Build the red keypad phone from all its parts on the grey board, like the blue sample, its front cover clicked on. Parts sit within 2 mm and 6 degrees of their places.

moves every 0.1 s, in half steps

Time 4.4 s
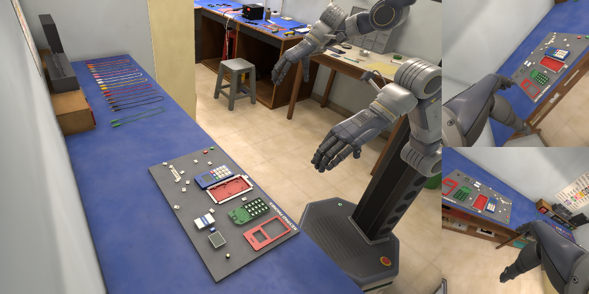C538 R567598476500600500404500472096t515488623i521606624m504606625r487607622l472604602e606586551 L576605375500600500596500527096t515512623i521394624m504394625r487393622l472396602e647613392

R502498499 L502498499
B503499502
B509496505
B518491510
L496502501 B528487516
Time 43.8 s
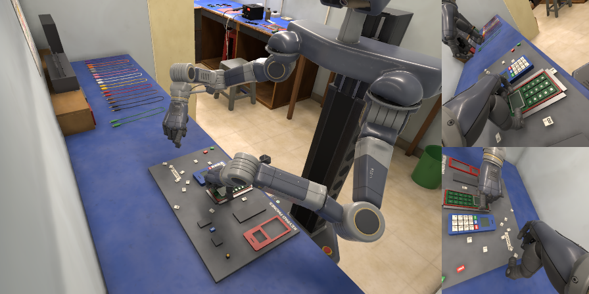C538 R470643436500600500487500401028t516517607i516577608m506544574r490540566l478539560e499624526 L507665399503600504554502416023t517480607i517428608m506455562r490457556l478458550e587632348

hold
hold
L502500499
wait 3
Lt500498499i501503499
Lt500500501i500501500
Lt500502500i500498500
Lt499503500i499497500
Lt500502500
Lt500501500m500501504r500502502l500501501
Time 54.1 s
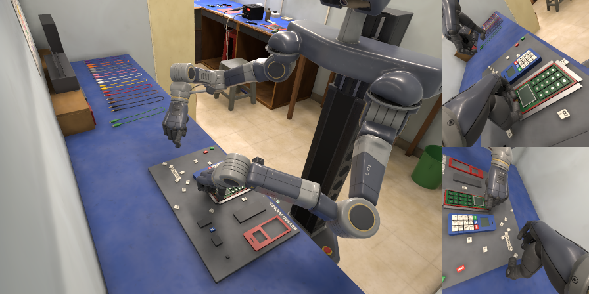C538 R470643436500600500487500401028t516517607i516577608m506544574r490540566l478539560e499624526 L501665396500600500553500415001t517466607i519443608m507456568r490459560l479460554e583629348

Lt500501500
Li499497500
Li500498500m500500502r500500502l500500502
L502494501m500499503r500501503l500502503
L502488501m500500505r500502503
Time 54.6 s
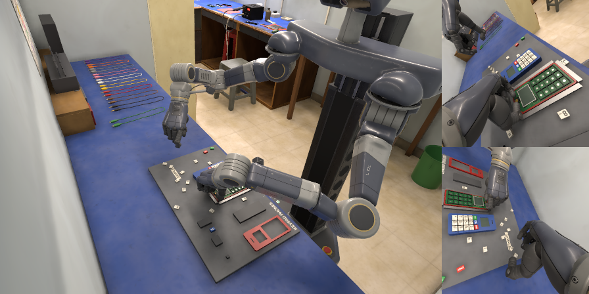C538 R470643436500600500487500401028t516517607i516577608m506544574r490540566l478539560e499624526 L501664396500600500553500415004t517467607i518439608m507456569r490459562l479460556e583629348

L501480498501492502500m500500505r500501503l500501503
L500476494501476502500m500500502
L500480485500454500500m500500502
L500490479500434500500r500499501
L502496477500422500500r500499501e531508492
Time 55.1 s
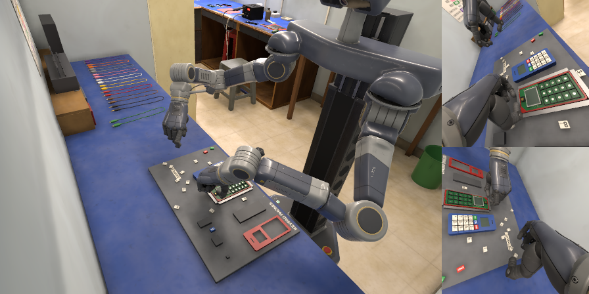C538 R470643436500600500487500401028t516517607i516577608m506544574r490540566l478539560e499624526 L500660393500600500578500437005t517467607i518439608m507456574r490460565l478461559e588630346

L501496475500418500500
L499498475500416500500
L498500478500416500500
L497498476500416500500
L499498475500416500500e468508521
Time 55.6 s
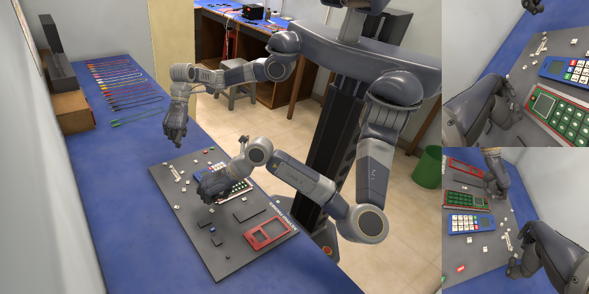C538 R470643436500600500487500401028t516517607i516577608m506544574r490540566l478539560e499624526 L500660386500600500599500511005t517467607i518439608m507456574r490460566l478461559e589633348

L499500475500416500500e459502524
L499504475498416499500e450502530
L500510479498428499500e455504531
L500520485499446498500e468506526
L502522491499466498500
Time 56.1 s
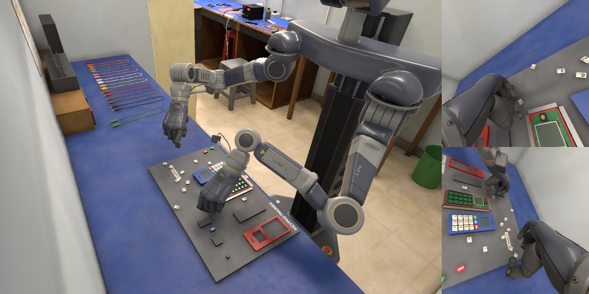C538 R470643436500600500487500401028t516517607i516577608m506544574r490540566l478539560e499624526 L499662380500600500569500572005t517467607i518439608m507456574r490460566l478461559e579635355

L503518497
L504510499500496500500
hold
L502500499
hold
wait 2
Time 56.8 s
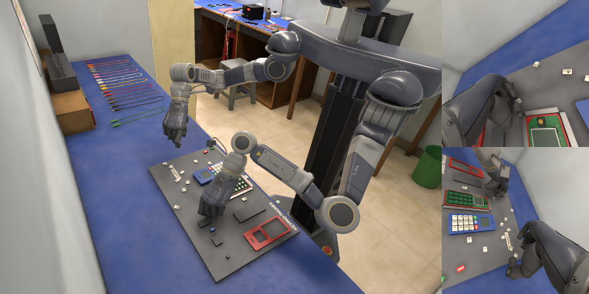C538 R470643436500600500487500401028t516517607i516577608m506544574r490540566l478539560e499624526 L499665379500600500564500577005t517467607i518439608m507456574r490460566l478461559e579636357

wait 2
L502504501500502500500
L504508501
L504508501
L502504499
L502502499
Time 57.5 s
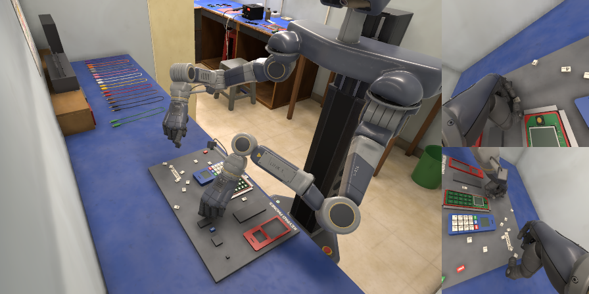C538 R470643436500600500487500401028t516517607i516577608m506544574r490540566l478539560e499624526 L500666379500600500565500576005t517467607i518439608m507456574r490460566l478461559e580637357

hold
hold
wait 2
Lt500496500i500505500
Lt500495500
Li501505500
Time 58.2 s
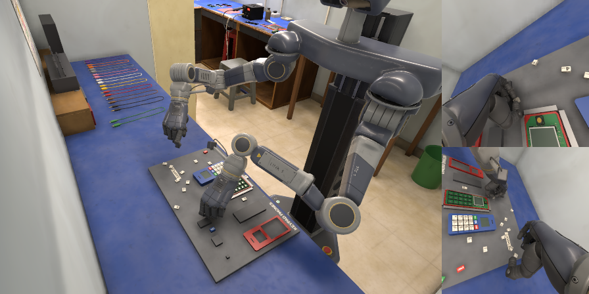C538 R470643436500600500487500401028t516517607i516577608m506544574r490540566l478539560e499624526 L500666379500600500565500576000t517464607i518442609m507456574r490460566l478461559e580637357

Lt500502500
Lt500500498i500503498m499500499
Lt501498497i501504497m500500497r500500497l501499498
L502498499
L502488499t501495498i501504498m500500497r500500497l501499497
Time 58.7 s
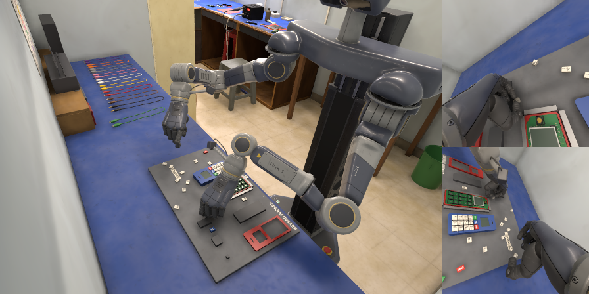C538 R470643436500600500487500401028t516517607i516577608m506544574r490540566l478539560e499624526 L500666379500600500565500576000t518465606i519444608m507456572r490460563l479460557e580637357

L503476503498502501500m500500497r500500497
L512470515500504500500m500500497l500500498
L523470531500508500500m500500497r500500497l500500498
L538480554501512502500e499502502
L551492571502516501500m500500497r500500497l500499498e504510507
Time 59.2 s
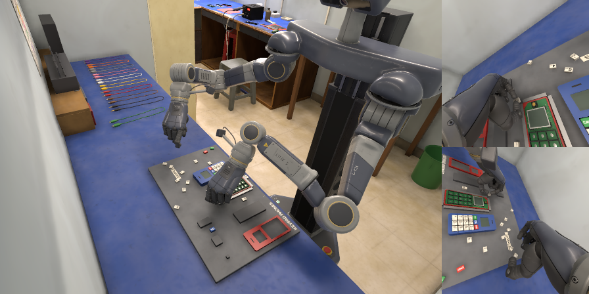C538 R470643436500600500487500401028t516517607i516577608m506544574r490540566l478539560e499624526 L506660388499600500570500571000t518465606i519444608m506456568r490460560l479460554e579636357

L554498576504518501500e505516511
L555500578504518501500m500500497r500499498l500499498e500516516
L554500576502518499500
L551500573502518499500
L541504559502516499500m500499498r499499499l500499499
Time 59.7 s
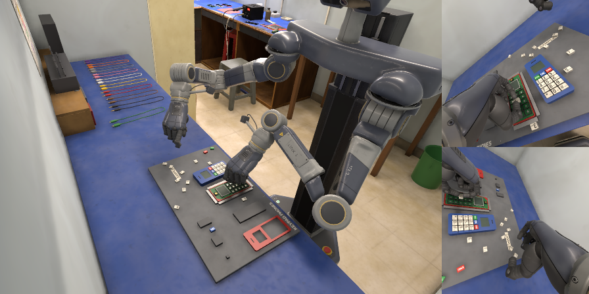C538 R470643436500600500487500401028t516517607i516577608m506544574r490540566l478539560e499624526 L519660409499600503582499558000t518465606i519444608m506456564r491459557l478459552e578640361

L530506540502510499500
L516508520
L506508507r500499499
L502506499
hold
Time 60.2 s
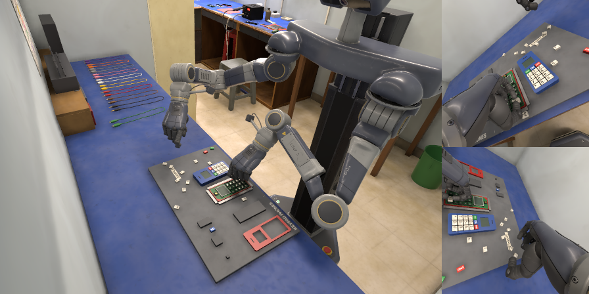C538 R470643436500600500487500401028t516517607i516577608m506544574r490540566l478539560e499624526 L522662413499600503583499556001t518465606i519444608m506455563r490457556l478458551e579643364

hold
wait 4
L504500499500502500500
hold
L504504499
L504506499e505498495
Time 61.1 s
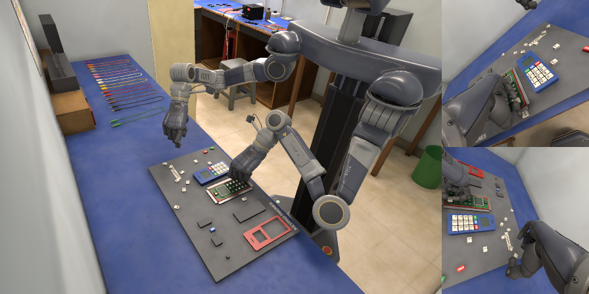C538 R470643436500600500487500401028t516517607i516577608m506544574r490540566l478539560e499624526 L522663413499600503584499555001t518465606i519444608m506455563r490457556l478458551e580643363

L502508499e505498495
L502508499
hold
hold
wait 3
R508510500500514500500t501508500i501491500 Lt500497499i500502499
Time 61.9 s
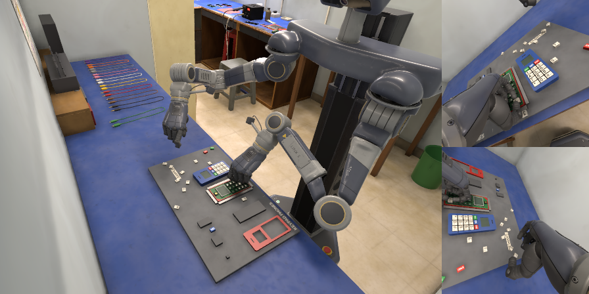C538 R470643436500600500487500401028t516517607i516577608m506544574r490540566l478539560e499624526 L522664413499600503584499555001t518465606i519444608m506455563r490457556l478458551e580643363

R517526502500534500500t502512500i502488500 Lt500501500i500501500
R528542503500554500500i502488500 Lt500502500i500498500
R534554503500570500500t501507500i501495500 Lt500503501i500497500
R538558502500578500500i500495500 L502488499t500502500i500495500m500500502r500501501l500501501
R536556503500576500500t500504500e530550481 L501474498501502502500t500501500i499497500m500501506r500503503l500500503
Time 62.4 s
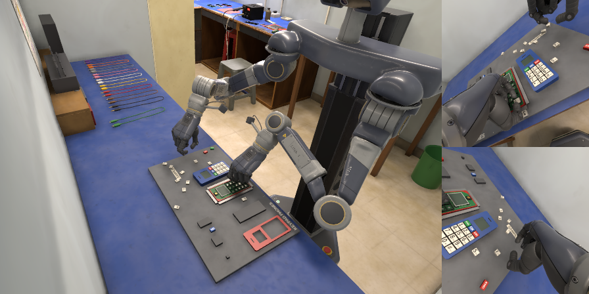C538 R477655437501600500438501422009t518530607i518564608m506544574r490540566l478539560e508636527 L522663413499600503584499555005t518468607i519441608m506455563r490458556l478458551e580642363

R528542503501560502500t499495499i500497499e521538478 L502458483501508502500t500499500m500502507r500502506l500501504
R519530501501542502500t500499498i501495498m500500498r500500498l501501498e513526480 L501448460500516500500m500501507l501502506
R513524501500522500500t500501500i500499500m500500501r500500501l501500500 L502460433499526498500m500500506r500500503
R506520500t500502500i500498500m501500500r500500499l501500500 L503482414498534499500m500500502r500500502l500500502
R502512499t500501501i499502501m500500501r500500501l500500501 L505494405498538501500m500500502r500500502l500500502e606490442
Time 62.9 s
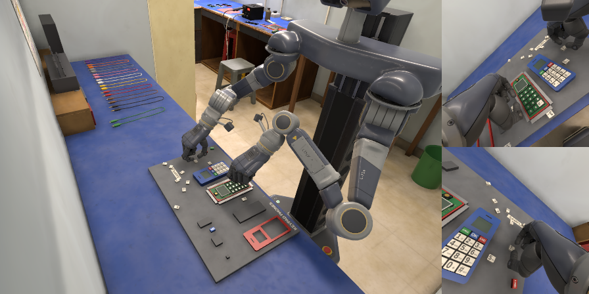C538 R481664437501600499415500447006t517531606i518560608m506543574r490540566l479539559e513643524 L522654399500600503593499538004t518467607i518439608m507457573r490460562l478460558e589638353

Rt500501500i500499500 L505496405499540502500r500500502e608488454
Rt500502500i500501500 L505488405498540501500m500499502r500500502e594484466
L503478404498538501500r500500502l501501501e575478471
L503474404498538501500
L503472406498540501500
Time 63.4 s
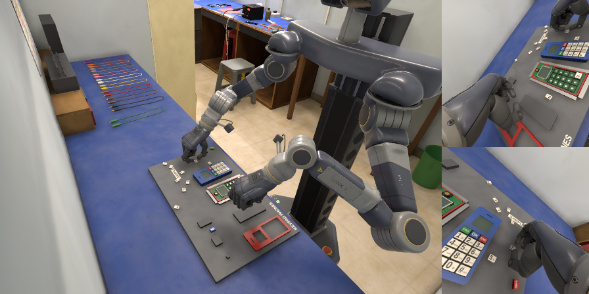C538 R481665437500600499415500447005t517532606i518561608m506543574r490540566l479539560e513643524 L523650373501600501600499502004t518467607i518439608m507456574r490460566l479461560e613633343

L503472406498540501500
L504474410499538502500
L503478429499530502500
L503484451498520501500
L502492477500512500500
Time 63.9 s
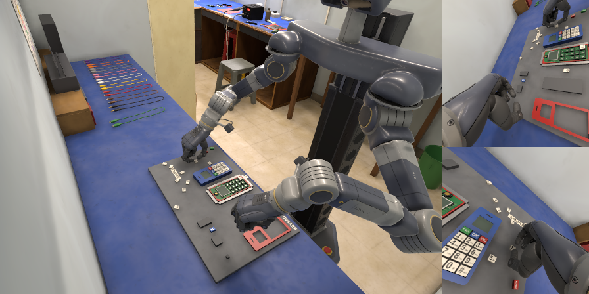C538 R482665437500600500415500447005t517532606i518561608m506543574r490540566l479539560e513643524 L524643351500600500596500472004t518467607i518439608m507456574r490460566l479461560e617627339

L501498496500504500500
hold
hold
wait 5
R501500502
hold
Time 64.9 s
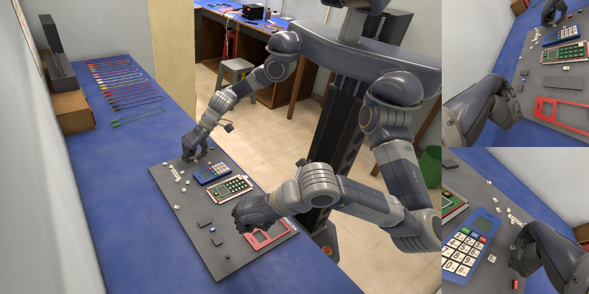C538 R481665437500600500415500447005t517532606i518561608m506543574r490540566l479539560e513643524 L524643350500600500595500470004t518467607i518439608m507456574r490460566l479461560e617626339

hold
hold
R501502502501502502500
R501506502
R502506501
R501504502
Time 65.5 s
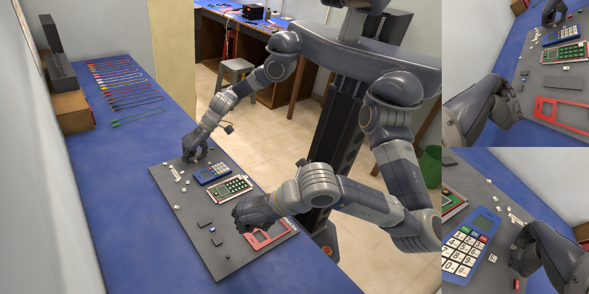C538 R481666437500600500415500447005t517532606i518561608m506543574r490540566l479539560e514644524 L524643350500600500595500470004t518467607i518439608m507456574r490460566l479461560e617626339

R501502502
hold
hold
Rt500504500i500496500
Rt500505500i500495500
hold
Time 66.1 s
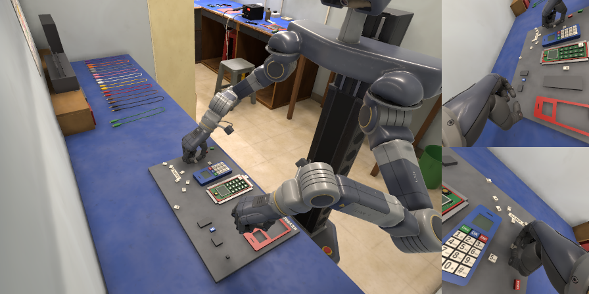C538 R481666437500600500415500447000t517536607i518558608m506543574r490540566l479539560e514644524 L524643350500600500595500470004t518467607i518439608m507456574r490460566l479461560e617626339

Ri500495500
Rt500499499i500498499
R502500501t501502497i501496497m500500498r500500498l500500498
Rt501503497m500500497r500500497l501500497
R502492501t501505498i501495498m500500497
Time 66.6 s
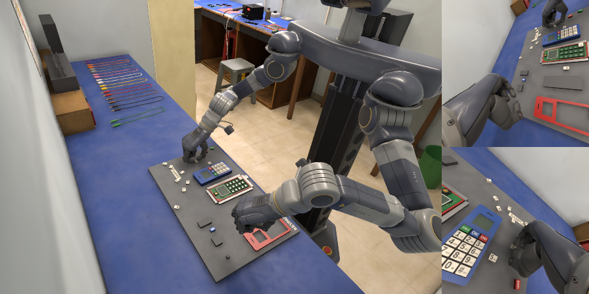C538 R481666438500600500415500447000t518535606i519557607m506543571r490540564l479539557e514644524 L524643350500600500595500470004t518467607i518439608m507456574r490460566l479461560e617626339

R502482501m500500497r500500497l501501497
R501476502m500500497r500500497
R502474499m500500497l500500498
R516478489m500500497r500500497l500500498
R533486476
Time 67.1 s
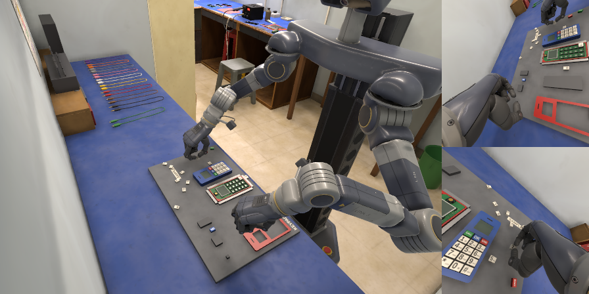C538 R484661436500600500415500447000t518535606i519556608m506543567r490540560l479540554e511642522 L524643350500600500595500470004t518467607i518439608m507456574r490460566l479461560e617626339

R551492461m500500497r500501497l500501498e478500456
R569496448499502498500e475502440
R577498441e477506430
R579498441498500499500m500501498r500501498l500501498e483506422
R577498441497500497500e486504419 L502498501
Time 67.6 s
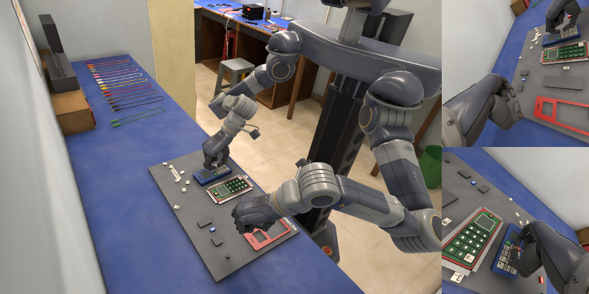C538 R503660421501600499415500448001t518535606i519556608m506544564r490541557l478541551e506643505 L524643350500600500595500470004t518467607i518439608m507456574r490460566l479461560e617626339

R576500444e491502415
R576500444499500498500m500501499r499502499e498500411
R574500444498500499500e505500414
R558502455498500499500e507500434
R542506470e507500457
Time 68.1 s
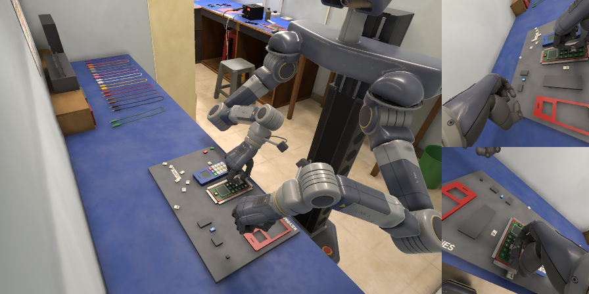C538 R521660406503600498414501448001t518535606i519556608m506545562r490543556l478542551e506643483 L524643350500600500595500470004t518467607i518439608m507456574r490460566l479461560e617626339

R522508488
R506508498
R501506502
hold
hold
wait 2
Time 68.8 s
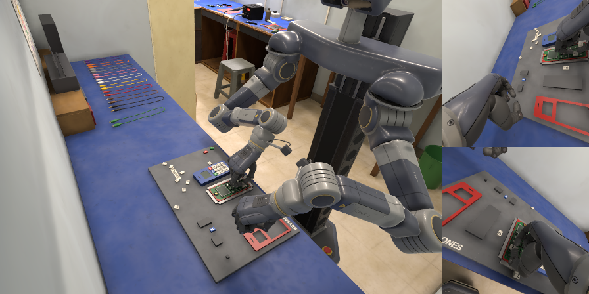C538 R523662405503600497414501448001t518535606i519556608m506545562r490543556l478542551e507644481 L524643350500600500595500470004t518467607i518439608m507456574r490460566l479461560e617626339

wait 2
R499498504500502500500
R500500506
R501504504
R501506502
R501506502
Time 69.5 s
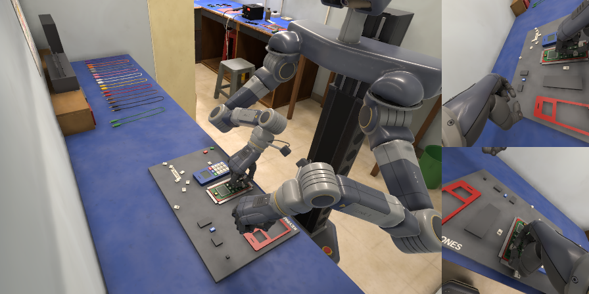C538 R523663406503600497414501449001t518535606i519556608m506545562r490543556l478542551e507644481 L524643350500600500595500470004t518467607i518439608m507456574r490460566l479461560e617626339

R501508502
hold
hold
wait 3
Rt500503499i500498499
Rt501500500i500499500
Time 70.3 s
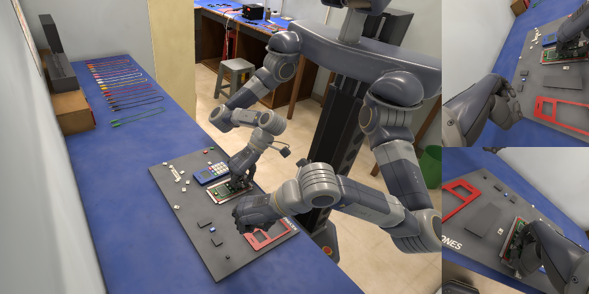C538 R523664406503600497414501449001t518534607i519556608m506545562r490543556l478542551e507645482 L524643350500600500595500470004t518467607i518439608m507456574r490460566l479461560e617626339

Rt500498500i500502500
Rt500497501i500503500
Rt499495500i499507500m500500501r500499501l500500501
Rt500498500m500499505r500498504l500499504
Rm500498507l500499503
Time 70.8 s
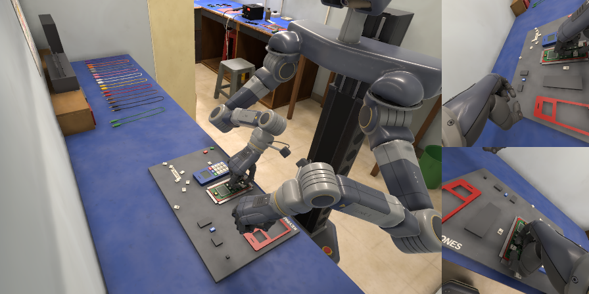C538 R523664406503600497414501449008t518531607i518563608m506544565r490541558l478541553e507645482 L524643350500600500595500470004t518467607i518439608m507456574r490460566l479461560e617626339

Rm500498508r500499507l501498505
R501496504m500500506l500500503
R501488504m500500505l500500503
R491482505m500500502r500500502l500500502
R474482509500496500500m500500502r500500502
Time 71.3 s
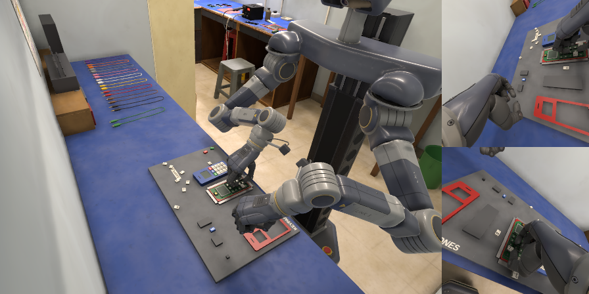C538 R521661406503600497414501449007t518531607i518563608m506543573r490541564l478540558e507644481 L524643350500600500595500470004t518467607i518439608m507456574r490460566l479461560e617626339

R449486518500492500500
R423490528501488502500l501500501e481488567
R407496532501484502500e482486580
R405498532501484502500e490486577
R405498530501486502500l500499501e496488569 L501498502
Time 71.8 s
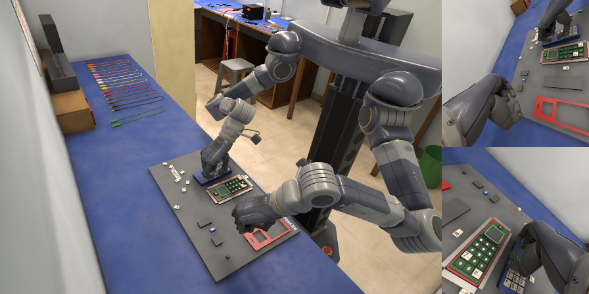C538 R498660413502600499422501438007t518531607i518563608m506543574r490541566l479540559e503641499 L524643350500600500595500470004t518467607i518439608m507456574r490460566l479461560e617626339

R405498530501484502500e498486561
R405500532501484502500r500499500e498484554
R405500532501486502500e498482546
R416504527501488502500l501500500e499486534
R439512521501490502500e502494522
